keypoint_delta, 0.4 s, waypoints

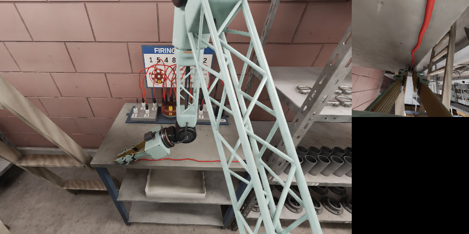R -253 585 456, -87 50 -4, 4 0 -100, 15. Base. Head -12 37. Camera 612, 0 60 80, 100 0 0

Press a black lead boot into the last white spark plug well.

R503476510504505483504505514 B500500500 E500500
